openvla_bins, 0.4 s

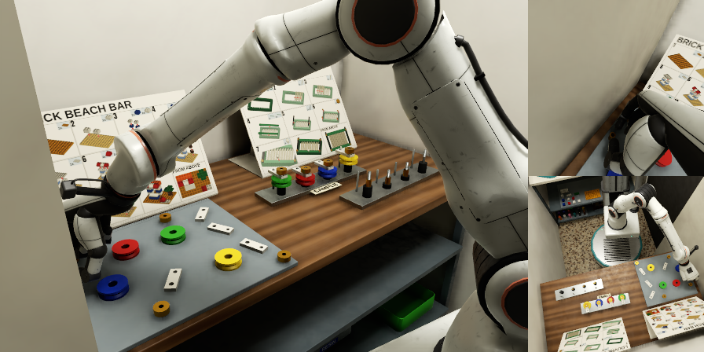R -350 184 755, -17 97 17, -78 -24 58, 10, tips 25 45 154, 25 89 157, 9 62 105, -14 57 94, -30 56 85. Base. Camera 1330, -1 -91 -41

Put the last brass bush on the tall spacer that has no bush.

125 132 129 128 128 128 18 128 128 128 128 128 128 128 128 128 128 128 128 128 128 128 128 128 128
